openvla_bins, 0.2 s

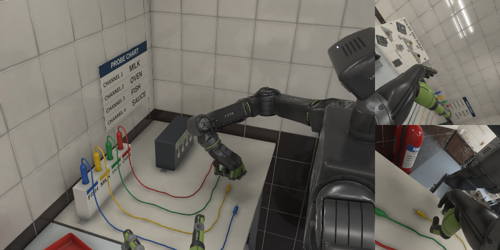R 140 183 1189, 0 88 48, 94 17 -30, 14, tips 17 26 106, 17 67 108, 6 44 74, -10 40 66, -22 39 60. L -37 169 563, -24 -58 78, 97 -20 15, 96, tips 15 12 123, 21 -106 124, 4 -106 125, -13 -107 122, -28 -104 102. Base. Camera 797, 1 -88 -48

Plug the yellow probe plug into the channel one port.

128 137 136 128 128 128 37 128 128 128 128 128 128 128 128 128 128 128 128 128 128 128 128 128 128 128 128 128 255 128 128 128 128 128 128 128 128 128 128 128 128 128 128 128 128 128 128
